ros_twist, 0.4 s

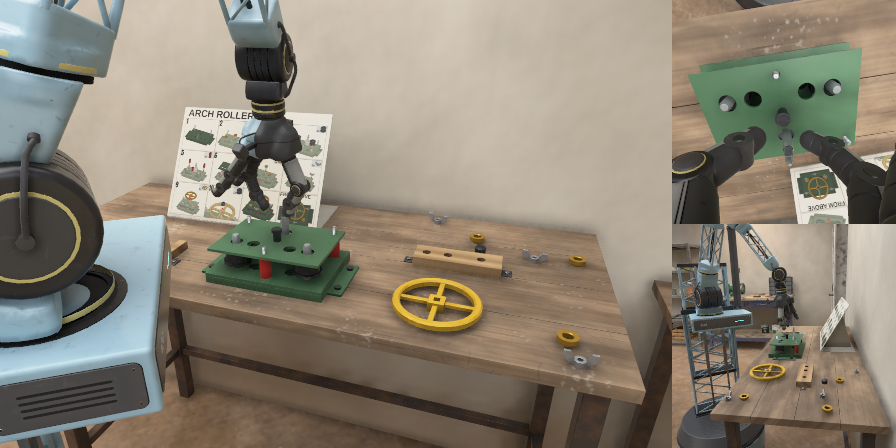R 368 367 158, 1 9 -100, -69 72 6, 35, tips 0 -31 176, 30 121 160, 0 27 178, -30 121 160. Base. Camera 244 -537 510, 24 88 -40, 96 -27 -1

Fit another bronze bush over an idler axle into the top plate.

twist: {linear: {x: 0.001, y: 0.000, z: 0.018}, angular: {x: 0.00, y: 0.00, z: 0.00}}
gripper: {position: 0.034}
thumb: {thumb_x: 0.000, thumb_y: 0.000, thumb_z: 0.000}
index: {index_x: 0.000, index_y: 0.000, index_z: 0.000}
middle: {middle_x: 0.000, middle_y: 0.000, middle_z: 0.000}
ring: {ring_x: 0.000, ring_y: 0.000, ring_z: 0.000}
cmd_vel: {linear: {x: 0.000, y: 0.000}, angular: {z: 0.000}}
